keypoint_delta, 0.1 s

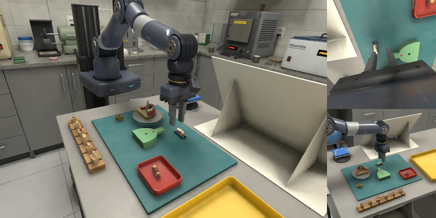R 57 296 520, 2 100 -4, -76 -1 -65, 29. Camera 375, 2 45 89, 100 -5 0

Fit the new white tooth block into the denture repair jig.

R512514518495500510497501507
